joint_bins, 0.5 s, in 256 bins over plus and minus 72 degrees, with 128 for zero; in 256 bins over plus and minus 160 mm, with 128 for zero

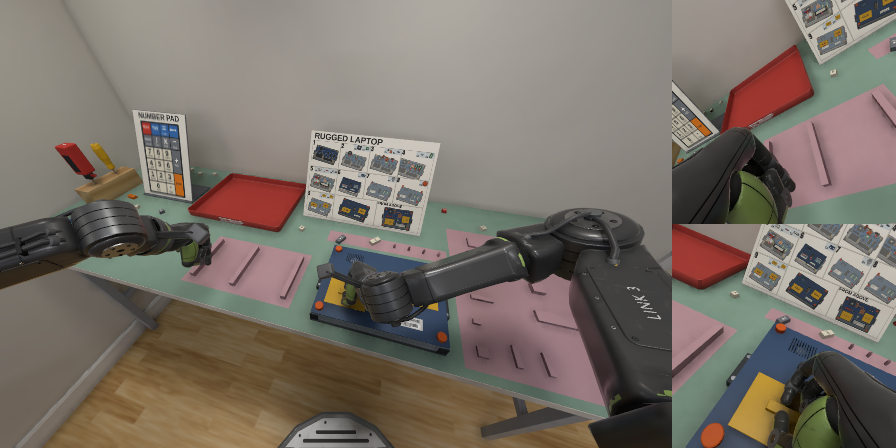R joints 87 30 -109 129 -146 79 -49, 404 -24 824, 5 33 -94, 97 -23 -3, 2, tips 19 34 106, 19 56 108, 7 45 62, -10 43 56, -22 42 51. L joints 114 76 -116 128 62 -64 59, 431 301 912, -2 2 -100, -100 0 2, 0, tips 21 -44 80, 17 -48 124, 6 -44 74, -10 -40 66, -22 -39 59. Torso joints 348. Base. Head 0 42. Camera 105 2 1323, 74 0 -67, 0 -100 0

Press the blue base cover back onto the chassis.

124 127 125 126 123 128 130 0 128 128 128 128 128 128 128 128 128 128 128 128 128 128 128 128 128 128 128 128 128 128 0 128 128 128 128 128 128 128 128 128 128 128 128 128 128 128 128 128 128 128 128 128
